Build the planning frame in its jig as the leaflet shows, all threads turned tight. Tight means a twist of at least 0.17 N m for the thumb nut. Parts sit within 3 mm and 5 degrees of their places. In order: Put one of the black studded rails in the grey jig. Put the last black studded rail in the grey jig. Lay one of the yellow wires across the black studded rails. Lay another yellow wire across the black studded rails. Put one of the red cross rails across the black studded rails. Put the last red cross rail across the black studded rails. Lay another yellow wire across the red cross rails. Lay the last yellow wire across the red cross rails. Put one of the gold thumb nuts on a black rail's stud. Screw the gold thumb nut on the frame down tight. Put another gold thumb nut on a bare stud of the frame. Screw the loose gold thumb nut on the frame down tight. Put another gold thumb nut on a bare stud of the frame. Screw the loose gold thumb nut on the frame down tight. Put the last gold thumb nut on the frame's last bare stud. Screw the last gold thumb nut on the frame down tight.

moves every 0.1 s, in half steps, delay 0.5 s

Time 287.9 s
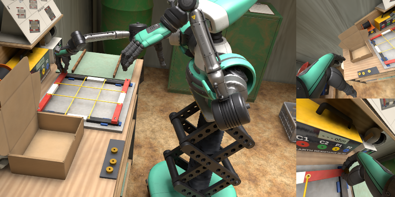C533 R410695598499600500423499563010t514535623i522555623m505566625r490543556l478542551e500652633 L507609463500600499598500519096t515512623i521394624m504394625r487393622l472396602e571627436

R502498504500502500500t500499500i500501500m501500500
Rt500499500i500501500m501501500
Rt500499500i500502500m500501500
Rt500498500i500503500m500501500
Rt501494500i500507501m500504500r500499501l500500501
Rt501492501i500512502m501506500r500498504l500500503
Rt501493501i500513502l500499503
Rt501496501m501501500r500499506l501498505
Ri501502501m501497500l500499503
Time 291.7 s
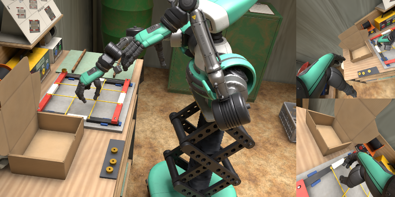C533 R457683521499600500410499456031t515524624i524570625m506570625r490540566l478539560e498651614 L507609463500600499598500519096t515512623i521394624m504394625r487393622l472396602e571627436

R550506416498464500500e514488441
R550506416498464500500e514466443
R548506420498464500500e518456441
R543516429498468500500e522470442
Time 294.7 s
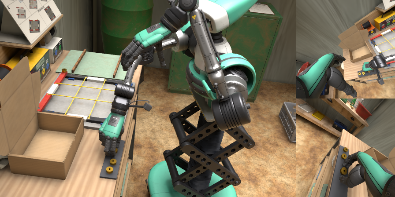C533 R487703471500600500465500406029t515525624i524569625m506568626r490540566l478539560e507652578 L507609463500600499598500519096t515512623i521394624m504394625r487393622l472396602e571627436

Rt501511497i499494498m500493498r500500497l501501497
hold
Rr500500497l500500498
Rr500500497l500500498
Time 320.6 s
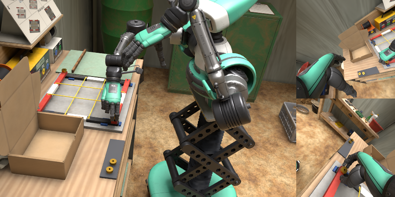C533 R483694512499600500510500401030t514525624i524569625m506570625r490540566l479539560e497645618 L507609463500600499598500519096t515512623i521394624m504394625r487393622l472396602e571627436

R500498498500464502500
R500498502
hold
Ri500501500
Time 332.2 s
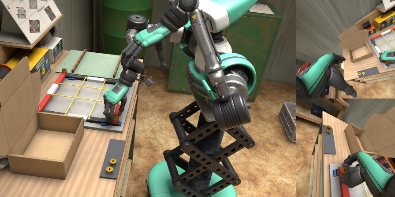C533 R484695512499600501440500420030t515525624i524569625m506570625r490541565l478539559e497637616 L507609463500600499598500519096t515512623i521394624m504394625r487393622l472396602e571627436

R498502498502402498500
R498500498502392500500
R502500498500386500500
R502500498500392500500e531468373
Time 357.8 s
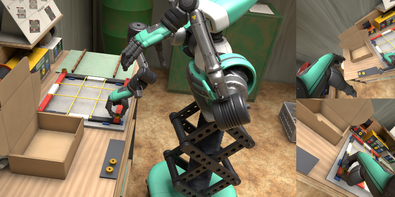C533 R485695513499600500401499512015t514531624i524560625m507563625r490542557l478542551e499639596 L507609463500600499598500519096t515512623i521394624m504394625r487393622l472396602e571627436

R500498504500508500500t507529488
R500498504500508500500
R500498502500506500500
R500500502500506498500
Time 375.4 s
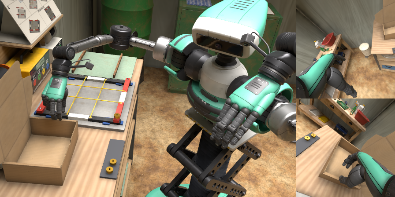C533 R436677485499600500483500401032t515523625i524570626m506570625r490540566l478539560e481638580 L560609392500600499580500560096t515512623i521394624m504394625r487393622l472396602e628627396

R556508472500538500500
R554508470500538500500
R554510470500538500500
R554512470500538500500e488482449
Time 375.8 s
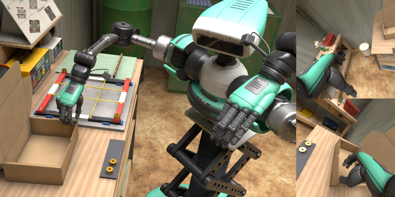C533 R449679479499600499456499410032t515523625i524570626m506570625r490540566l478539560e482635584 L560609392500600499580500560096t515512623i521394624m504394625r487393622l472396602e628627396

R552512468500538498500
R552510466500538498500
R552516468500540500500
R548512466500538500500
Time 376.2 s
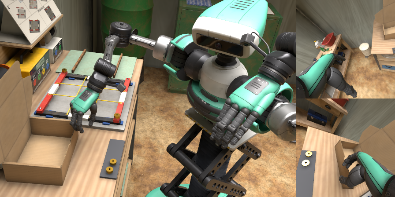C533 R461681473499600499433499426032t515523625i524570626m506570625r490540566l478539560e480634579 L560609392500600499580500560096t515512623i521394624m504394625r487393622l472396602e628627396

R548512466500538500500e500488416
R550514466500538500500
R546524471500534500500
R538532473500528500500
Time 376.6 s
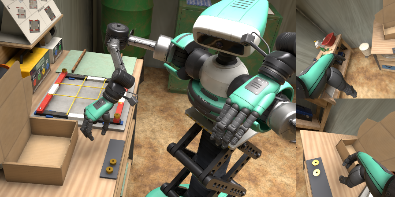C533 R472683466500600500414499448032t515523625i524570626m506570625r490540566l478539560e478631566 L560609392500600499580500560096t515512623i521394624m504394625r487393622l472396602e629627396

R525544484500518500500
R512546495500508498500
R502530500
R500512500500500500500
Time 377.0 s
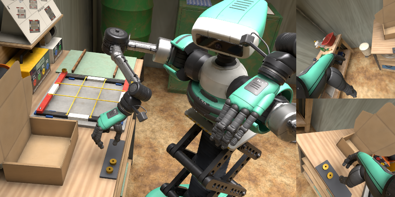C533 R483687459499600499403499474032t515523625i524570626m506570625r490540566l478539560e477630548 L559609392500600499580500560096t515512623i521394624m504394625r487393622l472396602e628627395

hold
hold
hold
hold
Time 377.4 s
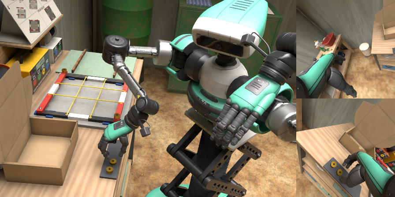C533 R487696456500600500401500486032t515523625i524570626m506570625r490540566l478539560e479634538 L560609392500600499580500560096t515512623i521394624m504394625r487393622l472396602e628627395

R498510500
R498522500
R498524500
R500518500e502504494
R500516500e502500496
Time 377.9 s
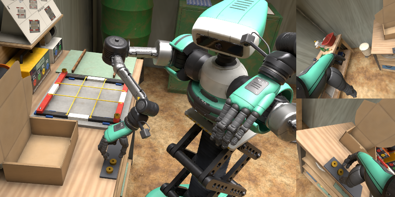C533 R487696456499600500401499486032t515523625i524570626m506570625r490540566l478539560e479635537 L560609392500600499580500560096t515512623i521394624m504394625r487393622l472396602e628627395

R500514502
R500508502
hold
hold
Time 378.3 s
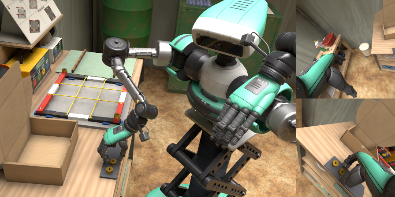C533 R487700456499600500401499486032t515523625i524570626m506570625r490540566l478539560e479636537 L559609392500600499580500560096t515512623i521394624m504394625r487393622l472396602e628627395

hold
Rt500507500i500494500m500495500
Rt500512500i500488500m500489500
Rt500505499i500497500m500498500
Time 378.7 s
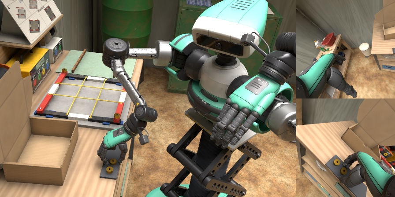C533 R487703456499600500401499486032t515523625i524570626m506570625r490540566l478539560e479637537 L560609392500600499580500560096t515512623i521394624m504394625r487393622l472396602e629627396

Rt500508498i499496499m500497499r500500498l501500498
Rt501513496i499496498m500496498r500500497
Ri499494498m500494498l501500497
Rt501512497i499493498m500493498r500500497
Ri499493498r500500497l501500497
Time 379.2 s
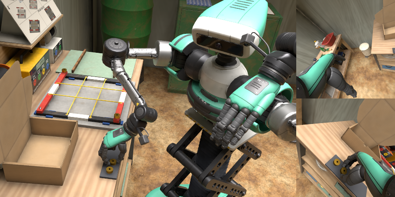C533 R487703456499600500401499486019t515530625i524563626m506564626r490540566l478539560e479637537 L560609392500600499580500560096t515512623i521394624m504394625r487393622l472396602e629627396

hold
Rr500500497l500501498
Rl500500498
R500484500
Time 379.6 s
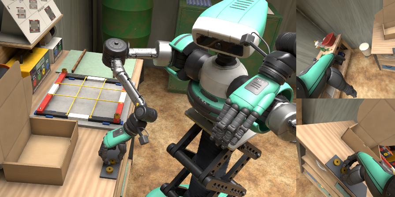C533 R487703456499600500401499486017t515532624i524564625m506564625r490540563l479539557e479637537 L559609392500600499580500560096t515512623i521394624m504394625r487393622l472396602e629627396

R500456500r500501498l500501498
R494436506500498500500
R481428519500494500500
R463438539500488500500m500494497r499501499l500501499e493470565
R444458558500480500500e493480593
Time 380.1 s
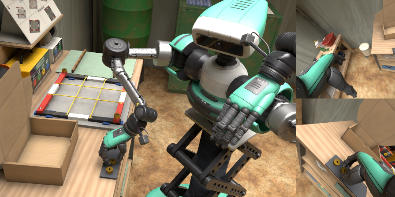C533 R487703456499600500401499486017t515531624i524563625m506564625r490540559l479540554e479637537 L559609392500600499580500560096t515512623i521394624m504394625r487393622l472396602e629627396

R433472569500476500500e496496613
R429474571500476500500r500501499e504506614
R431476571500476500500e514504609
R431476569500476500500
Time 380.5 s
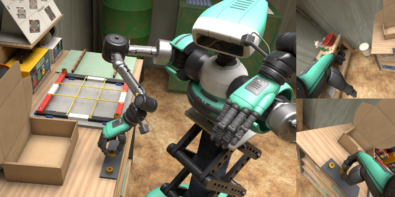C533 R485691457499600499401499484017t515531624i524563625m506564625r490541557l479541552e478632541 L560609392500600499580500560096t515512623i521394624m504394625r487393622l472396602e629627396

R431478569500476500500
R427482570500476500500
R425486570500476500500
R425490570502476500500
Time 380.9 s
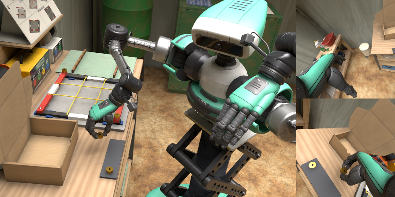C533 R471684471499600499405499468017t515531624i524563625m506563625r490542556l478541551e478630564 L559609392500600499580500560096t515512623i521394624m504394625r487393622l472396602e628627395

R425492570502474502500
R425496570500474502500
R425502568500474500500
R425506568500474500500
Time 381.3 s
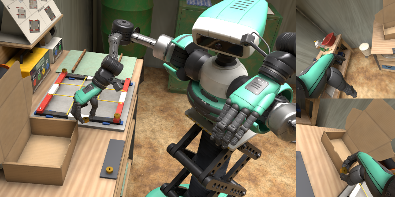C533 R456679486500600499413499451017t515531624i524563625m506563625r490542556l478541551e483633585 L560609392500600499580500560096t515512623i521394624m504394625r487393622l472396602e628627395

R423508566500474502500
R423510566500472502500
R424512562500474500500e494494494
R426516556500476502500
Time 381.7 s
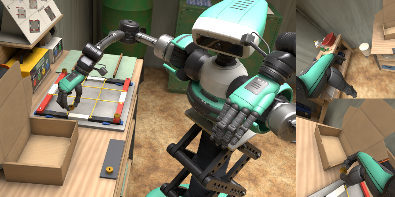C533 R439678501499600500423499436017t515531624i524563625m506563625r490542556l478541551e489637597 L560609392500600499580500560096t515512623i521394624m504394625r487393622l472396602e628627395

R434524535500480502500
R449536510502488500500
R463540489502494502500
R474540480
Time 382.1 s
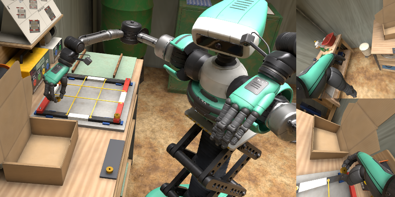C533 R423680516500600499438499422017t515531624i524563625m506563625r490542556l478541551e492639600 L559609392500600499580500560096t515512623i521394624m504394625r487393622l472396602e628627395

R485530481
R493514490
hold
hold
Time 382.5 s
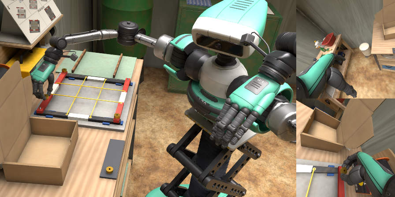C533 R409685524500600499449499414017t515531624i524563625m506563625r490542556l478541551e487638594 L559609392500600499580500560096t515512623i521394624m504394625r487393622l472396602e628627395

hold
hold
hold
R500498500
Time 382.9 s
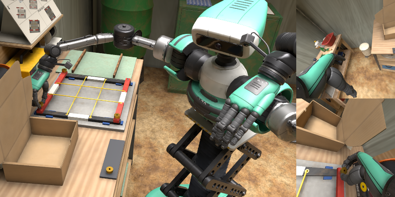C533 R404691520499600500450499413017t515531624i524563625m506563625r490542556l478541551e484640589 L559609392500600499580500560096t515512623i521394624m504394625r487393622l472396602e628627395

R500498502498498498500
R500500500
R500504500500500500500
R500504500
R500504502
R500504500
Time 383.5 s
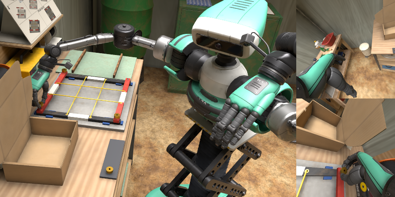C533 R404691520499600500450499413017t515531624i524563625m506563625r490542556l478541551e484640589 L559609392500600499580500560096t515512623i521394624m504394625r487393622l472396602e628627395

R500504500
R500504500
hold
Rt502512496
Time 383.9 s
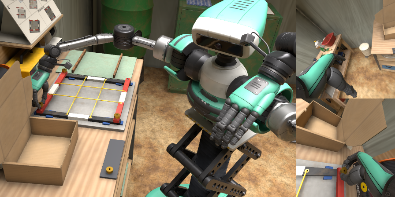C533 R404692520499600499450499413017t515531624i524563625m506563625r490542556l478541551e484640589 L559609392500600499580500560096t515512623i521394624m504394625r487393622l472396602e628627395

hold
hold
hold
hold
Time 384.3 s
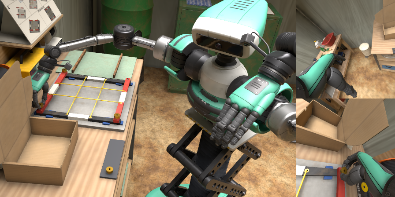C533 R404693520499600499450499413017t515531624i524563625m506563625r490542556l478541551e484640589 L560609392500600499580500560096t515512623i521394624m504394625r487393622l472396602e628627395

hold
R502498500
hold
hold
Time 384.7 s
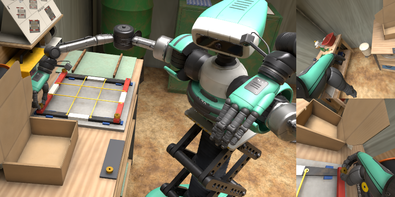C533 R404693520500600499450499413017t516532624i524563625m506564625r490542556l478541551e484640589 L559609392500600499580500560096t515512623i521394624m504394625r487393622l472396602e628627395

R502500500500506500500
R502502500500516500500
R502502500500542500500
R502500500500568500500
R502500500500582500500
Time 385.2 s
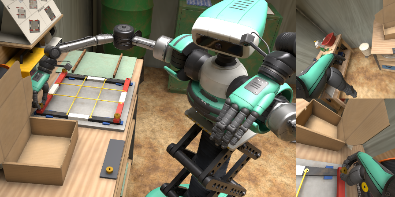C533 R404693520499600499450499413017t516532624i524563625m506564625r490542556l478541551e484640589 L559609392500600499580500560096t515512623i521394624m504394625r487393622l472396602e628627395

R502500500500586500500
R502500498500588500500e491486483
R502500498502594500500
R502500498502598500500
